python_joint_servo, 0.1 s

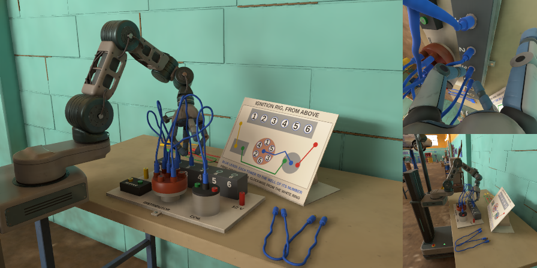R joints 8 -6 23 111 44 56 -2, 499 -187 116, -29 -38 -88, 81 -58 -1, 28, tips 0 -25 158, 124 0 138, 0 22 158, -124 0 138. Torso joints 575. Base. Camera -414 -1077 529, 71 65 -27, 67 -74 -2
arm.servo_j([0.141, -0.107, 0.400, 1.930, 0.771, 0.973, -0.027])
arm.gripper.move(0.028)
arm.move_thumb(0.000, -0.025, 0.158)
arm.move_index(0.124, 0.000, 0.138)
arm.move_middle(0.000, 0.022, 0.158)
arm.move_ring(-0.124, 0.000, 0.138)
torso.move(0.575)
base.move(0.000, 0.000, 0.000)

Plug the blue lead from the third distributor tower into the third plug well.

arm.servo_j([0.122, -0.115, 0.402, 1.856, 0.783, 1.027, -0.034])
arm.gripper.move(0.027)
arm.move_thumb(0.000, -0.023, 0.158)
arm.move_index(0.125, 0.000, 0.138)
arm.move_ring(-0.123, 0.000, 0.139)
